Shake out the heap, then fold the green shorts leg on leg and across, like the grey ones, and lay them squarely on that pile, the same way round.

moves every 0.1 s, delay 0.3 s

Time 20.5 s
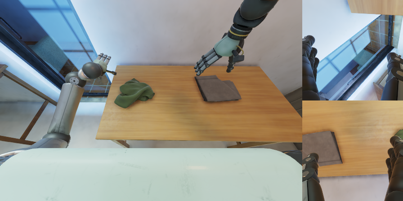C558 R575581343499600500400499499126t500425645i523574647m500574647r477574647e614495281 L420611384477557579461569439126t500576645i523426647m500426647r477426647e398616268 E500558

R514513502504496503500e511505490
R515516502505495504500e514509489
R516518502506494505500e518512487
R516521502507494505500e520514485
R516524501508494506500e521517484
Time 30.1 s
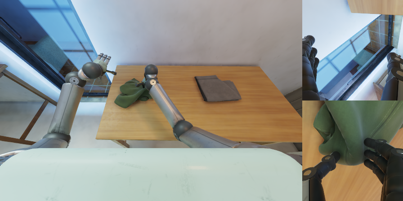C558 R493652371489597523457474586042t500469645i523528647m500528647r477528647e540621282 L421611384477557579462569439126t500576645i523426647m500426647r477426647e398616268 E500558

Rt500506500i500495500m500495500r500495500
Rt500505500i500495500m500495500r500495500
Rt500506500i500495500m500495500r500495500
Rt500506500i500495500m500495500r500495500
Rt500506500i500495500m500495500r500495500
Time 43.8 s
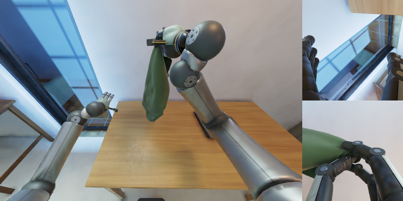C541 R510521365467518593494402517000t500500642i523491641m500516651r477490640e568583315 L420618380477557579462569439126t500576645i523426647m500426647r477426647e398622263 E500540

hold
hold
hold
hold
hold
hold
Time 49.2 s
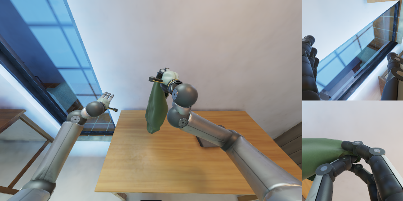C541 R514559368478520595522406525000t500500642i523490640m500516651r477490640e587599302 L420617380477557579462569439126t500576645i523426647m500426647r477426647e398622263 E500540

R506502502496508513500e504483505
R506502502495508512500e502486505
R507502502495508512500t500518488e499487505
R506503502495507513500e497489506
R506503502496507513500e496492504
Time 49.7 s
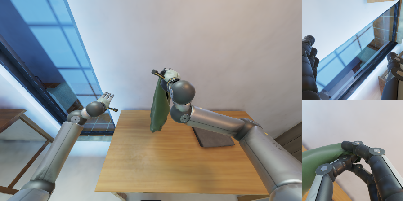C541 R517561371487525596547417529000t500501642i523490640m500516651r477490640e595586306 L420617380477557579462569439126t500576645i523426647m500426647r477426647e398622263 E500540

R506503502495508512500e496495503
R507502503495508512500e496495504
R507502503495508512500e495501503
R507503502495507512500e493507501
R507503502495507512500e493506501
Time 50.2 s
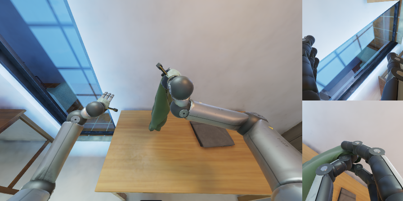C541 R521563373494533594569433528000t500501642i523490640m500516651r477490640e596580308 L420617380477557579462569439126t500576645i523426647m500426647r477426647e398622263 E500540

R507503503496508512500
R507502503496508512500
R507502503495508512500e492505502
R507503503495508512500m500471488e491510501
R507503503495508512500e491508501
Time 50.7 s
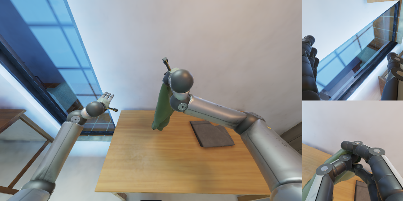C541 R524564376499541591584451523000t500501641i523490640m500516651r477490640e594580309 L420617380477557579462569439126t500576645i523426647m500426647r477426647e398622263 E500540

R507502503496508512500e492503502
R507502503496508512500e492503502
R507503503496507512500e491507501
R507503503495507513500e491507501
R508503503495508513500e491505501
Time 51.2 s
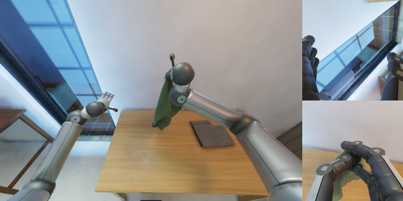C541 R528566379503550586596475512000t500502641i523490640m500517651r477490640e592582309 L420617380477557579462569439126t500576645i523426647m500426647r477426647e398622263 E500540

R508502503496508512500e491506501
R507503503496508511500e489509500
R507503503495508512500e487510500
R507502503496507511500e488509500
R504502501498504507500e491505501
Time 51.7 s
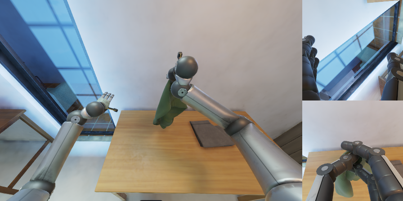C541 R532568382502559581600498499000t500503641i523490640m500517651r477490640e588586309 L420617379477557579462569439126t500576645i523426647m500426647r477426647e398622263 E500540

Re495502501
hold
hold
hold
hold
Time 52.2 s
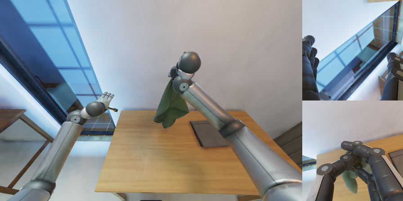C541 R534569383500564577598513489000t500503641i523490640m500517651r477490640e585590308 L420617379477557579462569439126t500576645i523426647m500426647r477426647e398622263 E500540

hold
hold
hold
hold
hold
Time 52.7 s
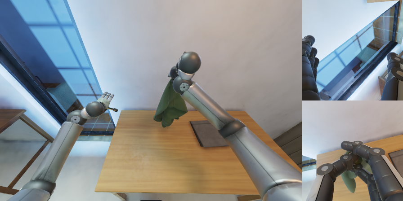C541 R534569383500564577599513489000t500503641i523490640m500517651r477490640e585590308 L420617379477557579462569439126t500576645i523426647m500426647r477426647e398622263 E500540

hold
hold
hold
hold
hold
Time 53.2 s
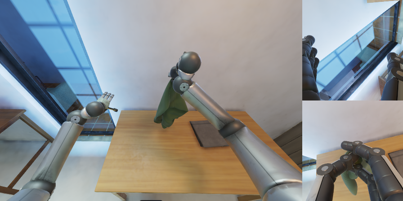C541 R534569383500564577599513489000t500503641i523490640m500517651r477490640e585590308 L420617379477557579462569439126t500576645i523426647m500426647r477426647e398622263 E500540

hold
hold
hold
hold
hold
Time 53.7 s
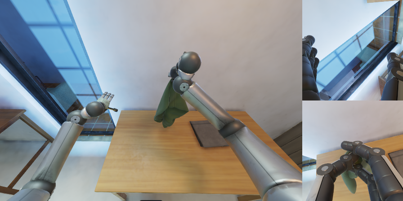C541 R534569383500564577599513489000t500503641i523490640m500517651r477490640e585590308 L420617379477557579462569439126t500576645i523426647m500426647r477426647e398622263 E500540

hold
hold
hold
hold
hold
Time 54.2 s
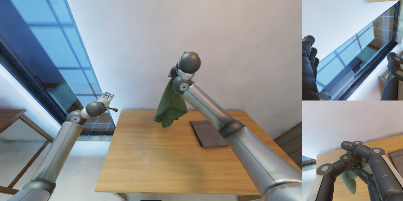C541 R534569383500564577599513489000t500503641i523490640m500517651r477490640e585590308 L420617379477557579462569439126t500576645i523426647m500426647r477426647e398622263 E500540

hold
hold
hold
hold
hold
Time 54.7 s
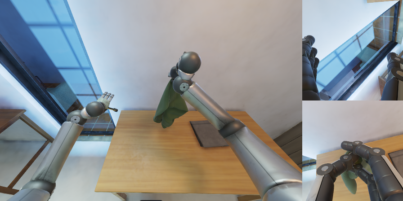C541 R534569383500564577599513489000t500503641i523490640m500517651r477490640e585590308 L420617379477557579462569439126t500576645i523426647m500426647r477426647e398622263 E500540

hold
hold
hold
hold
hold
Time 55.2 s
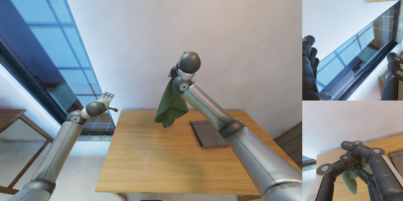C541 R534569383500564577599513489000t500503641i523490640m500517651r477490640e585590308 L420617379477557579462569439126t500576645i523426647m500426647r477426647e398622263 E500540

hold
hold
hold
hold
hold
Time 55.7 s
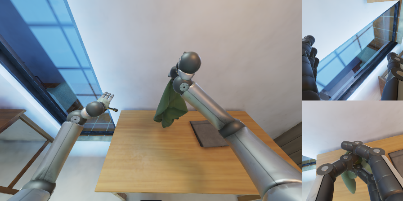C541 R534569383500564577599513489000t500503641i523490640m500517651r477490640e585590308 L420617379477557579462569439126t500576645i523426647m500426647r477426647e398622263 E500540

hold
hold
hold
hold
hold
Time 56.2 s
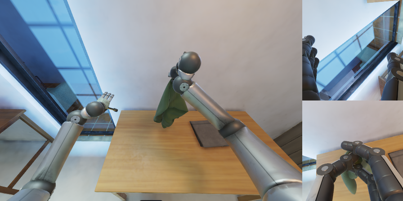C541 R534569383500564577599513489000t500503641i523490640m500517651r477490640e585590308 L420617379477557579462569439126t500576645i523426647m500426647r477426647e398622263 E500540

hold
hold
hold
hold
hold
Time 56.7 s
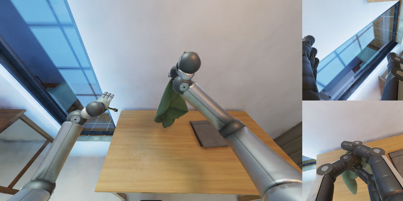C541 R534569383500564577599513489000t500503641i523490640m500517651r477490640e585590308 L420617379477557579462569439126t500576645i523426647m500426647r477426647e398622263 E500540

hold
hold
hold
R512500480501501501500e512508492
R521501462502501502500e518525480
R524502456503501502500e510538474
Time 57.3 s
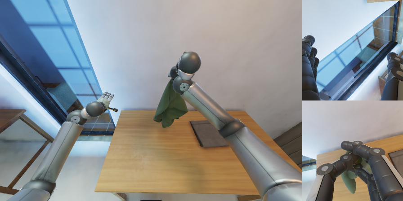C541 R534569383500564577599513489000t500503641i523490640m500517651r477490640e585590308 L420617379477557579462569439126t500576645i523426647m500426647r477426647e398622263 E500540

R523503459504501502500e496545472
R520504465504501501500e487543473
R516505469503502501500e480539475
R513505473503502502500e488527479
R511506478503502502500e502515483
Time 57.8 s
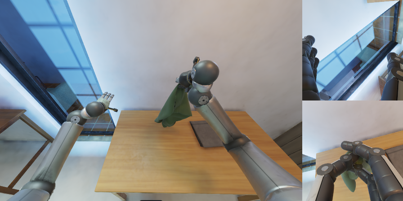C541 R542569369500561579598516488000t500503641i523490640m500517651r477490640e590604298 L420617379477557579462569439126t500576645i523426647m500426647r477426647e398623263 E500540

R509506484503502501500
R506506489503501502500
R502508495502501502500
R499511500499501502500
R495515505498501503500
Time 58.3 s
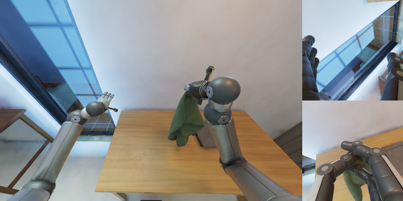C541 R551572355501556583597520486000t500503640i523490640m500517651r477490640e588618286 L420617380477557579462569439126t500576645i523426647m500426647r477426647e398622263 E500540

R493520507499500503500
R491524509499500503500
R490527510499500503500
R489530513498501503500
R488531514498501503500
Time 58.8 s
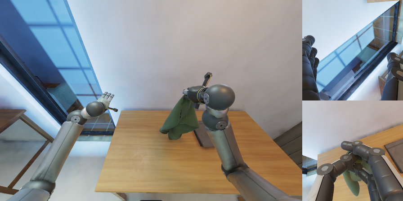C541 R549579356499556583596525484000t500503640i523490640m500517651r477490640e588622280 L420617380477557579462569439126t500576645i523426647m500426647r477426647e398622263 E500540

R487532516499500503500
R486532516499500503500
R486532516499500503500
R487529517499500503500
R487527516499500503500
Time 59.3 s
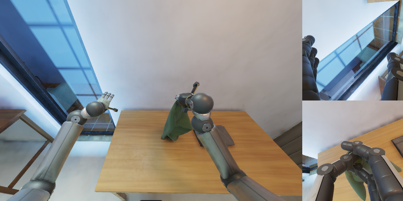C541 R543595364497559581594529482000t500503640i523490640m500517651r477490640e585627274 L420617380477557579462569439126t500576645i523426647m500426647r477426647e398622263 E500540

R487524516499501503500
R487522516499501503500
R488521516500500503500
R488520516500500503500
R487518517500500503500
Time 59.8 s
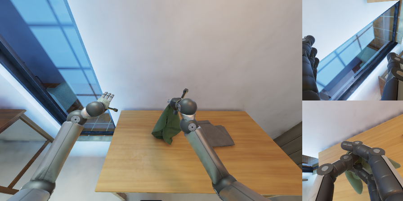C541 R535611374494561579592534481000t500503640i523490640m500517651r477490640e576632271 L420617380477557579462569439126t500576645i523426647m500426647r477426647e398622263 E500540

R487518518500500503500
R487518519500500503500
R486518520
R486517520501500503500
R486515521500500503500
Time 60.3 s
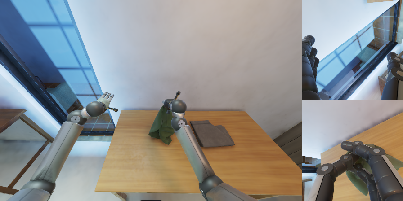C541 R527621385491562578590539480000t500503640i523490640m500517651r477490640e562634270 L420617380477557579462569439126t500576645i523426647m500426647r477426647e398622263 E500540

R486515521500501503500
R486514522501501503500
R487513521500500503500e486490513
R492507512
hold
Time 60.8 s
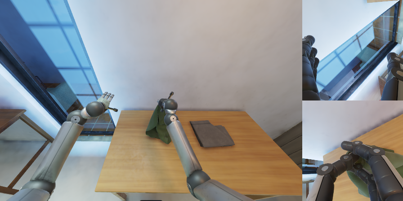C541 R520629396489562578588542480000t500503640i523490640m500517651r477490640e550631273 L420617380477557579462569439126t500576645i523426647m500426647r477426647e398622263 E500540

hold
R502500497
hold
hold
R501500500
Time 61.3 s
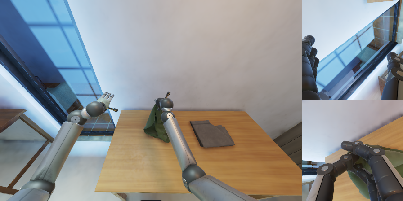C541 R515634403487562578587545479000t500503640i523490640m500517651r477490640e547629276 L420617379477557579462569439126t500576645i523426647m500426647r477426647e398622263 E500540

hold
R502500500
R502500499
hold
hold
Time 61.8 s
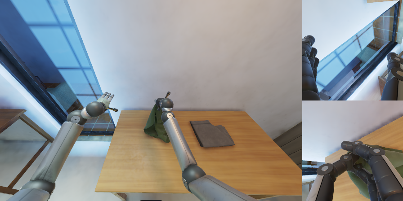C541 R515634403487562578587545479000t500503640i523490640m500517651r477490640e547629276 L420617380477557579462569439126t500576645i523426647m500426647r477426647e398622263 E500540

hold
hold
hold
hold
hold
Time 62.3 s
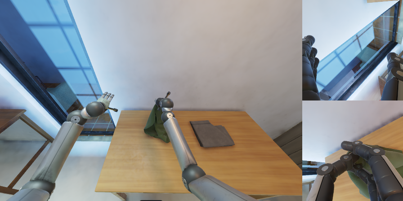C541 R515634403487562578587545479000t500503640i523490640m500517651r477490640e547629276 L420617380477557579462569439126t500576645i523426647m500426647r477426647e398622263 E500540

hold
R501502499 L501502498e503503503
R501507499e499506502 L501507498e503507503
R501513498e499512502 L501513499e503513503
R501518498e499517502 L501519499e502518503
R501523499e499520502 L501523499e499519502
R501526499e499520501 L501526499e496518501
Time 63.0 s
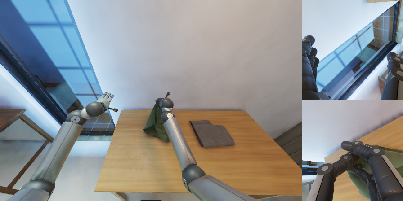C541 R515634403487562578587545479000t500503640i523490640m500517651r477490640e546628276 L420617379477557579462569439126t500576645i523426647m500426647r477426647e398622263 E500540

R501525499e499520501 L502525499e497518501
R501521499e499519502 L502522499e501520502
R501520498e499519502 L501520499e502521503
R501521498e499520502 L501521499e503521503
R501521499e499520502 L501521499e503522503
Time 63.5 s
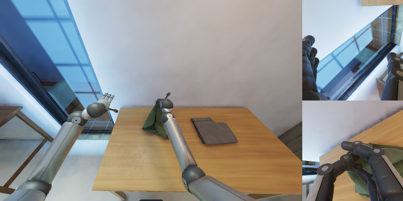C541 R515636403487562578587545479000t500503640i523490640m500517651r477490640e546628276 L420619379477557579462569439126t500576645i523426647m500426647r477426647e396620262 E500540

R501520499e500519503 L501521499e503522503
R501521499e500520502 L501521499e503522503
R501520499e500520502 L501520499e505523503
R501521499e499520502 L501520498e504523503
R501521499e499520502 L502522498e502522502
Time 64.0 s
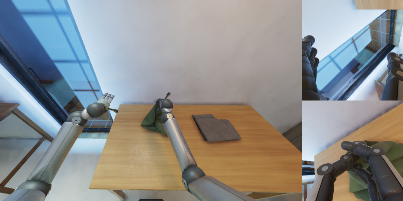C541 R515636403487562578587545479000t500504640i523490640m500517651r477490640e546628276 L420619380477557579462569439126t500576645i523426647m500426647r477426647e395620263 E500540

R501521499e499520502 L501521499e503521503
R501521499e500520502 L501521499e504522503
R501518499e500519503 L501517499e507524504
R501513498e500517504 L501513499e511524505
R501507499e500509503 L501507499e508514504
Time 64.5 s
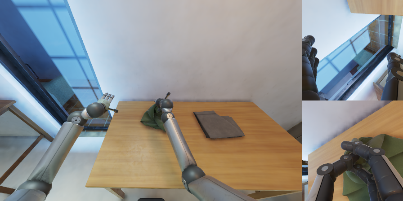C541 R515635403487562578587545479000t500504640i523490640m500517651r477490640e546628276 L420619380477557579462569439126t500576645i523426647m500426647r477426647e396620263 E500540

R501502499 Le504504503
hold
hold
hold
R501502501
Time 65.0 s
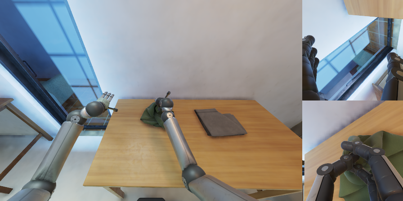C541 R515633403487562578587545479000t500504640i523490640m500517651r477490640e546629277 L420617380477557579462569439126t500576645i523426647m500426647r477426647e398623263 E500540

R499506508
R496510516499499499500
R495513519
R495515519499499499500
R496516517499498499500
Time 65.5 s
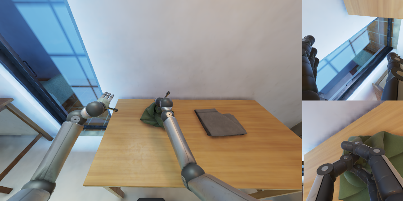C541 R514635406487562577587544479000t500504640i523490640m500517651r477490640e546628278 L420617380477557579462569439126t500576645i523426647m500426647r477426647e398622264 E500540

R496515516499498499500
R497517514
R497518513500500499500
R497519512
R497520512
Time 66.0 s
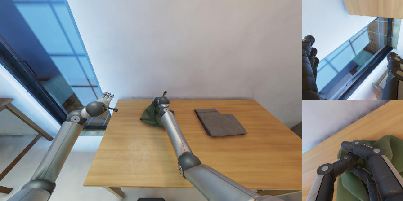C541 R512643415487564576589542480000t500504640i523490640m500517651r477490640e542622285 L420617380477557579462569439126t500576645i523426647m500426647r477426647e398622263 E500540

R498522511
R499521509
R500514504
hold
hold
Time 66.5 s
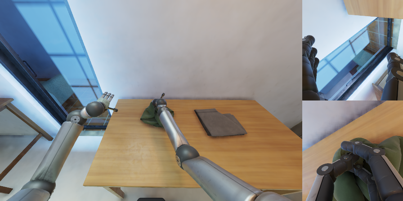C541 R509654424487564576589541480000t500504640i523490640m500517651r477490640e541616292 L420617379477557579462569439126t500576645i523426647m500426647r477426647e398622263 E500540

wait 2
E500502
E500515
E500536
E500549
E500544
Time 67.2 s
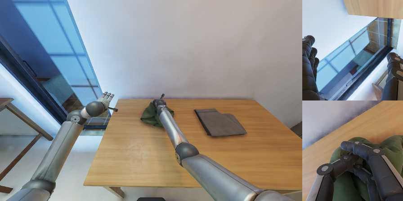C541 R509656425487564576589541481000t500504640i523490640m500517651r477489640e540614293 L420617380477557579462569439126t500576645i523426647m500426647r477426647e398622263 E500540

hold
hold
hold
hold
hold
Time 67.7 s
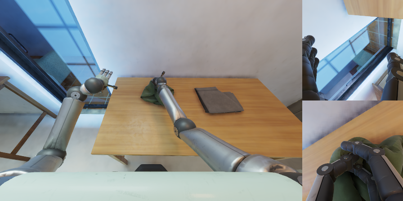C552 R509652427487564576589541480000t500504640i523490640m500517651r477489640e540610296 L420613382477557579462569439126t500576645i523426647m500426647r477426647e398618266 E500551

hold
Rm500471488
Rt500510493i500505502m500475489r500505502
Rt500489501i500522506m500494495r500522506
Rt500469505i500534507m500512497r500534507
Rt500464505i500536505m500515496r500537506
Rt500463503i500531502m500518496r500533503
Rt500469500i500519500m500516497r500531501
Rt500475498i500509500m500512497r500531500
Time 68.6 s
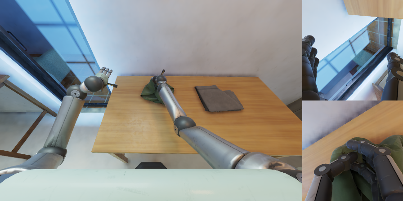C553 R509652427487564576589541480004t500496641i523504644m500518649r477502643e540610296 L420613382477557579462569439126t500576645i523426647m500426647r477426647e398618266 E500552

Rt500480499i500503500m500509499r500530500
Rr500526500
R503505498t500505501i500498500m500498502r500503502
Rt500519499i500493499m500490501r500492501
Rt500530496i500488498m500484500r500486500
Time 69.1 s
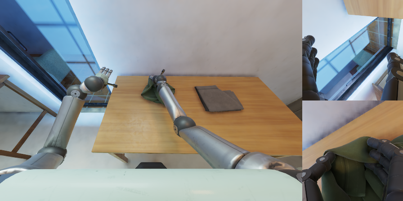C552 R509651428487564576589541481063t500458644i523535647m500539645r477530645e540610296 L421613382477557579462569439126t500576645i523426647m500426647r477426647e398618267 E500552

Rt500530493i500487497m500484498r500487498
Rt500520496i500489498m500487499r500490499
Rt500507500i500493500r500494500
Rt500499502
Rt500496503i500498501r500498501
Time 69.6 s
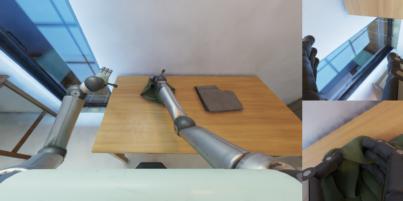C552 R509652427488564576589540480042t500473642i523527645m500532646r477523645e540610296 L420613383477557579462569439126t500576645i523426647m500426647r477426647e398618267 E500552

Rt500496503i500499501m500498501r500499502
Rt500496502i500500501
Rt500497502
hold
Rt500498501
R502489498e504500501
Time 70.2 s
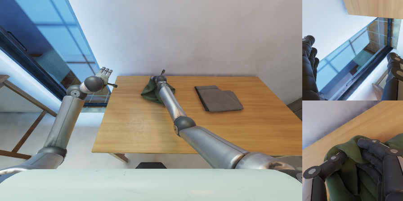C553 R509652427488564576589540480025t500479644i523518646m500522646r477514646e540610296 L420613382477557579462569439126t500576645i523426647m500426647r477426647e398618266 E500552

R504471496e505503499
R506461495t500499500e504503498
R507463493e503502499
R508470493500497497500t500498501i500504501m500500501r500508501
R508479493501492493500t500495501i500508501m500504501r500511501
R509485493501488490500t500491500i500511500m500508500r500514500
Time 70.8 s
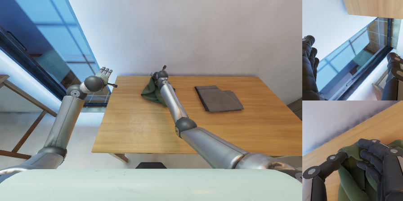C553 R511640426487564576589541480026t500478644i523518646m500522646r477514646e542611295 L420613382477557579462569439126t500576645i523426647m500426647r477426647e398618266 E500552

R510488493501487489500t500489500i500512500m500510500r500513500
R510487492501487488500t500490500i500510500m500510500r500511500
R511488492501487488500t500493500r500507500 L501500499
R511488492500486488500
R512488492500486488500m500501500
